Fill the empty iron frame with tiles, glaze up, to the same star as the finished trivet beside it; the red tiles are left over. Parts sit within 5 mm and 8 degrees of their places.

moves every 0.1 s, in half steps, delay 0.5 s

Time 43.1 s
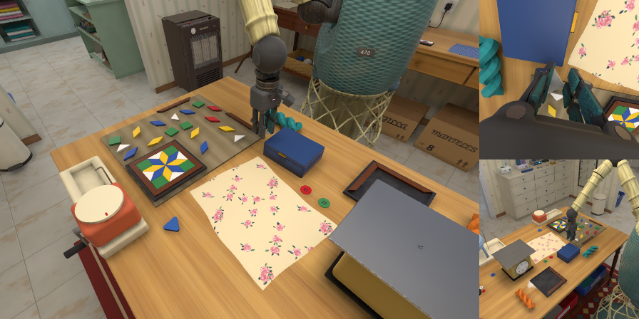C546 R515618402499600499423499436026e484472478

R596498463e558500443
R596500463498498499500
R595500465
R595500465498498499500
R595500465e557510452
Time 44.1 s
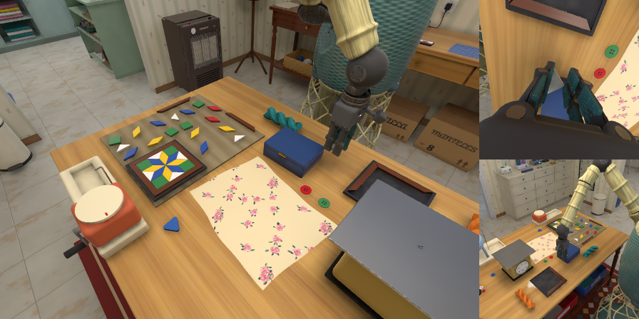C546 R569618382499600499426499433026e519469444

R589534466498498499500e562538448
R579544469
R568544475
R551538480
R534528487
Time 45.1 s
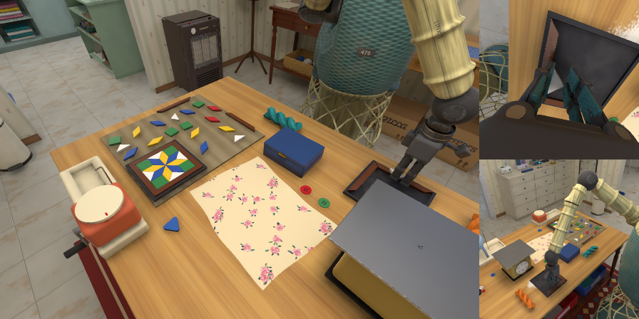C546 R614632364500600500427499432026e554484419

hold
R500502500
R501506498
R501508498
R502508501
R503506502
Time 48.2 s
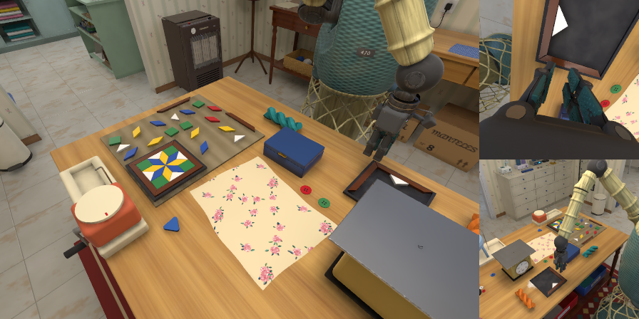C546 R592619380500600499428499431026e538471433

R412500557
R415500557
R415500557e440492563
R412500557
R412500557
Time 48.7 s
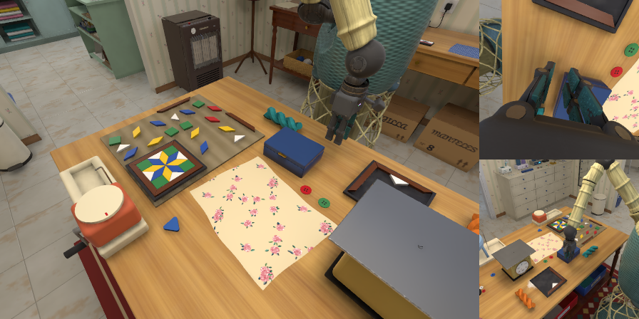C546 R567618396500600499428499431026e521464448

R415500557
R413500556e443504579
R412502557e441508581
R410506556e448508579
R413514556e453512572
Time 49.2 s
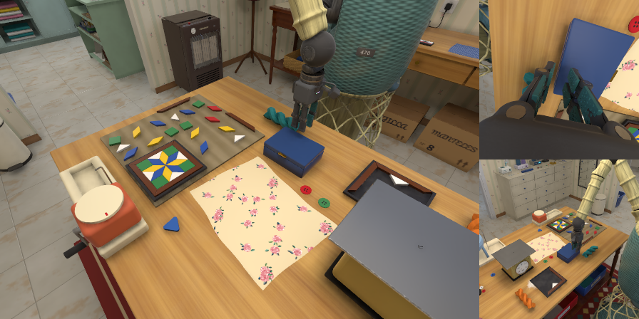C546 R543618412500600499428499431026e504462466

R416522555500498503500
R415530552
R420540549e464524536
R435542539
R452538529
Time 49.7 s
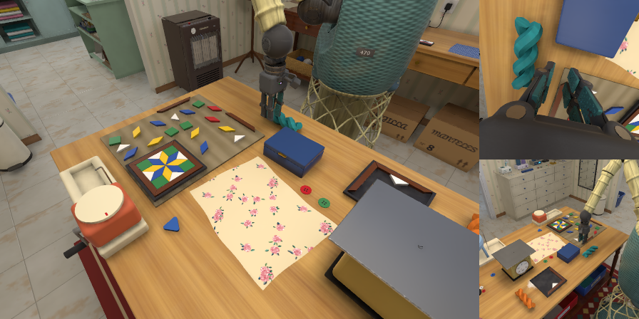C546 R519620428500600499428499431026e488463489

R467528518
R482518512
R492510504
R497504500
hold
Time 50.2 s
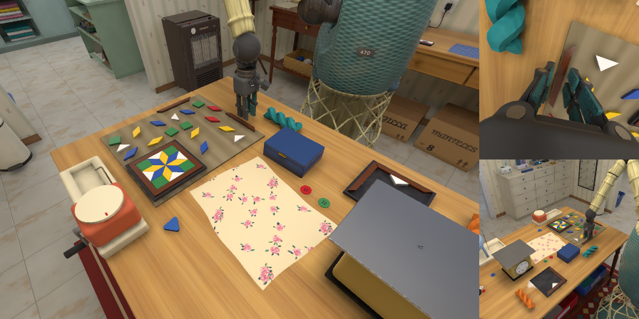C546 R499630442500600499428499430026e477470502

hold
hold
hold
R500508500
R500516500501502498500
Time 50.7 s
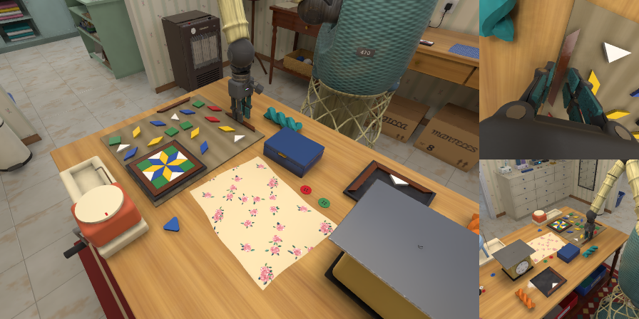C546 R495634444499600499428499430026e475472501

R500518500e491514489
R500514500e494510488
R500508500e499506492
R501502498e501502496
Re500502497
R500500500500500500486
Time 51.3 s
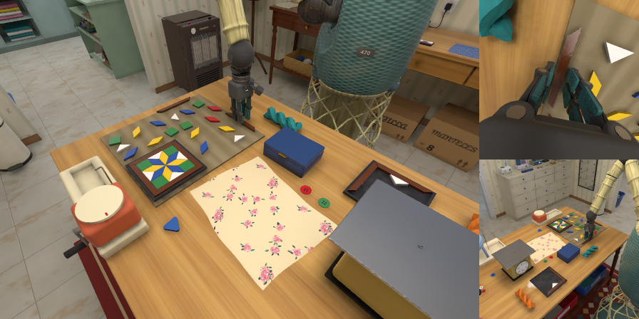C546 R495635444500600499428499431026e475473499

hold
hold
hold
R503498500
R503488500500500500494
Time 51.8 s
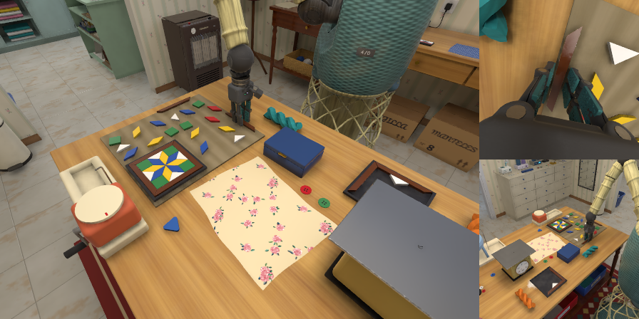C546 R495637444500600500428500431026e474474498

R503474500
R510458493e508482533
R520448482e514478532
R533440467e520476520
R547438455e524474505
R557442445e527476483
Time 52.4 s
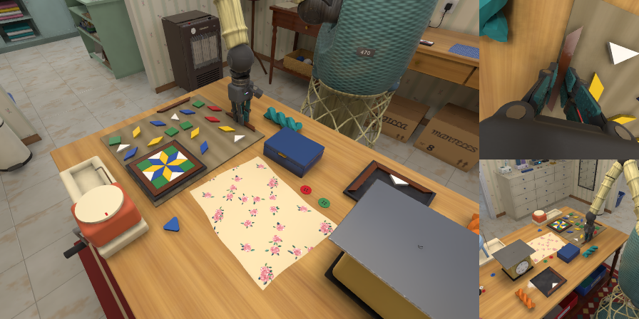C546 R495637444500600500428500431017e474474498

R564450438e529480467
R569460432e531484451
R573468429e534488443
R574476428e534492436
R575480426e538494431
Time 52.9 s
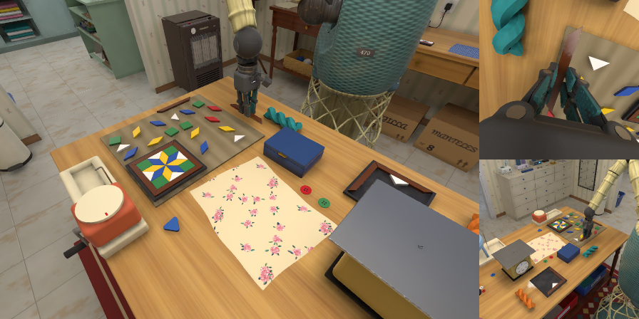C546 R502622437500600500428499431017e479467504

R574488425e540498428
R574492425e542502424
R575498423e543506423
R574502425e545510421
R574508425e545516421
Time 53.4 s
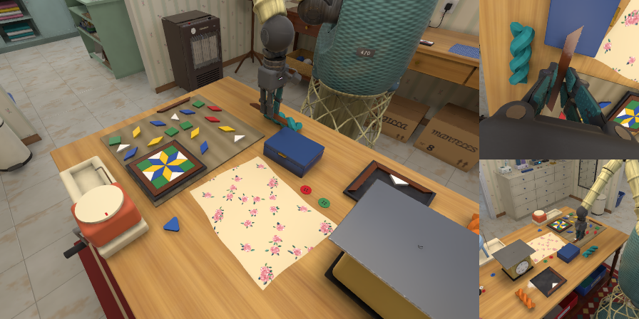C546 R521611418499600500428500431017e489462489

R573510422e546518422
R572514421e548522424
R572518421e549526425
R571522423e549532425
R568526423e550534427
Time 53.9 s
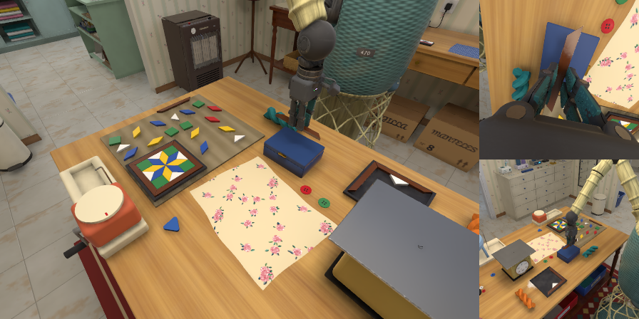C546 R542610398500600500428500431017e502462468

R567528425497500500500e552538429
R566532422
R565534421
R563538422
R556542429
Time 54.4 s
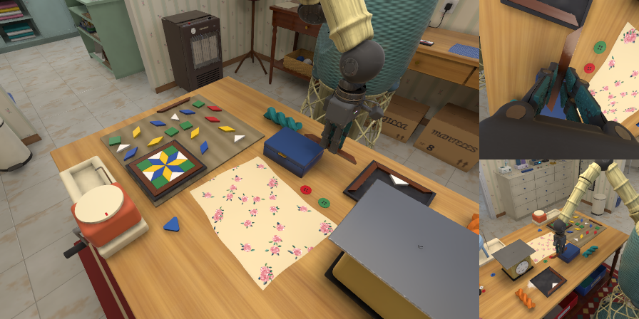C546 R562614377500600500428500431017e516469446

R549546439e539556446
R538542451
R526538464
R514526478
R505516489
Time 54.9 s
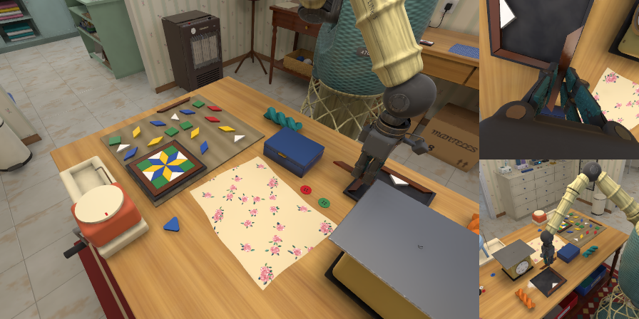C546 R580622355500600500428500431017e531481427

R502508497
hold
R500500500
hold
hold
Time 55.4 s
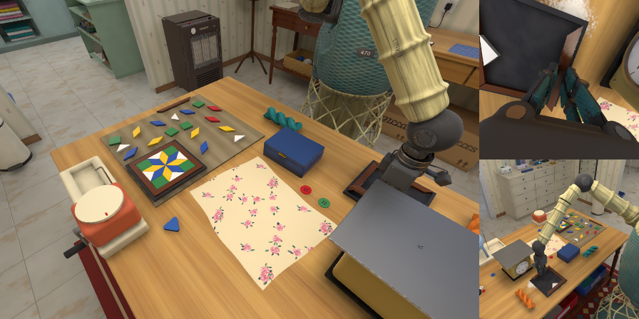C546 R590633344500600499428499431017e539493416

R498502499
R497502500500502500500
R499504502
R500504500
R502506501
R502506501
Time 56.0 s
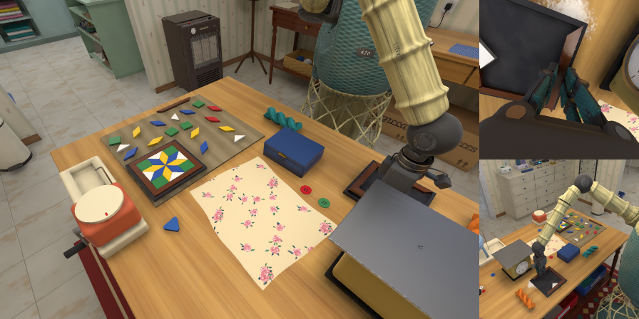C546 R590634343500600499428499431017e540494415

R499504502
R499504502
R500506503
R500506500
R498504499
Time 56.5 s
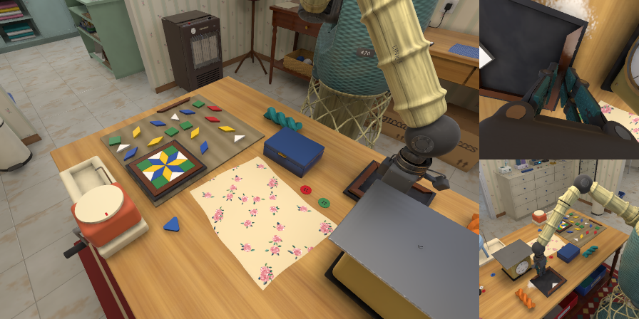C546 R590635343500600499427499432017e540494415

R497504498
hold
hold
R498500499500500500500
hold
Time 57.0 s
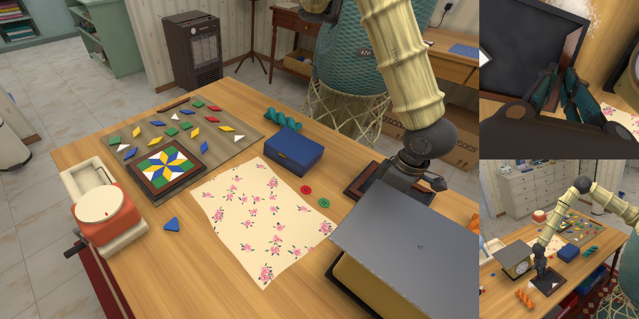C546 R590637343500600499427499432017e540495414

R498500499500500500510
R498500499500500500506
hold
hold
R502498501
R502488501
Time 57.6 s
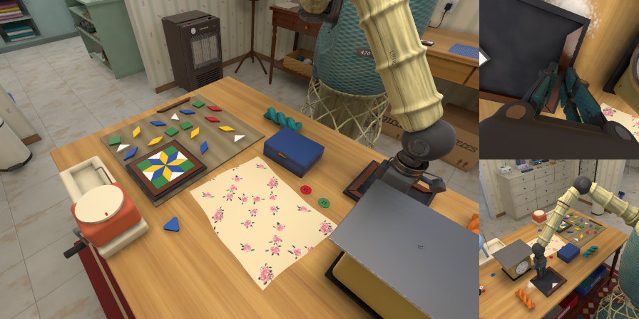C546 R589637343500600499427500432017e539496414

R499476502500500500525
R491464513
R482456529500502500500
R467452545500504500500e467452543
R452454559500504500500e455448552
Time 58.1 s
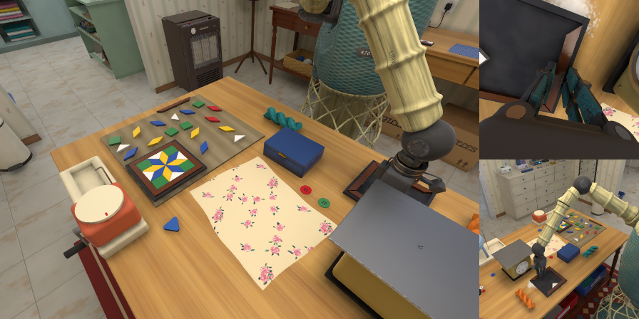C546 R589637343500600500427500432023e539496414

R438460569500504500500e449446560
R426464572502506501500e446450562
R415474570502506501500
R410484563501506498500
R403492559503506500500
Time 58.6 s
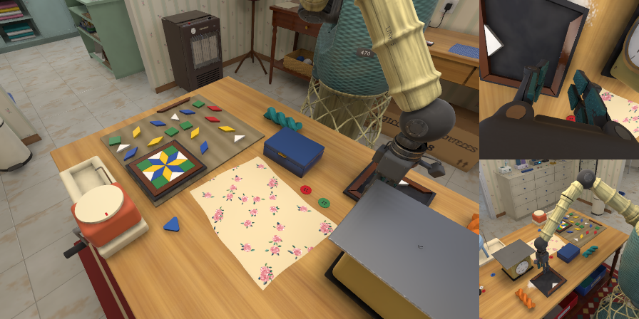C546 R585627349500600499426499433048e535487421

R401496552502506501500e436488555
R398498545
R396500541502504501500
R394500534502506501500
R395500530502506501500e436508555
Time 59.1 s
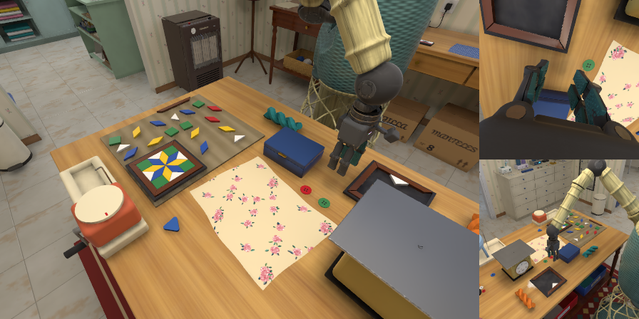C546 R564619368500600499423499436048e520474438

R394500527502506501500e435512556
R390500526500506500500e439512557
R391500525499506502500e445512556
R392500523500506503500e447516553
R392500520502506501500e450518553
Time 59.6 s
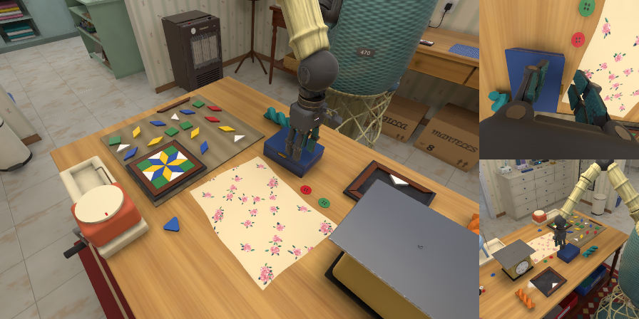C546 R535618380500600499420500440048e502472454

R392500520502506501500e454520550
R392500520500506503500e454522550
R393498519499504502500e456522550
R392498520499504502500e460524548
R392500520499506502500e463526545
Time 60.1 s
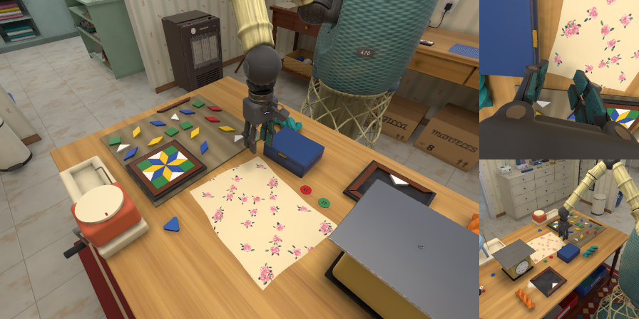C546 R505618388500600499416500445048e484476471

R392500520502506501500e466526540
R393498519502506501500e469528537
R392500520500506503500e470530535
R392500520499506502500
R393498522499506502500
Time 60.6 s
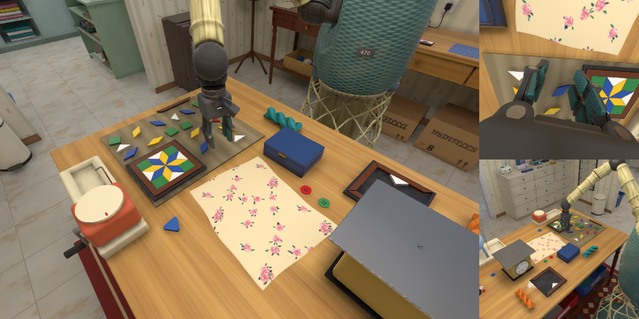C546 R474618394500600499414500449048e471483486

R392500523500506503500
R392500523500504503500e475536521
R392500523500504500500e475540521
R394506524500506500500e478538514
R395510523500506503500e480540508
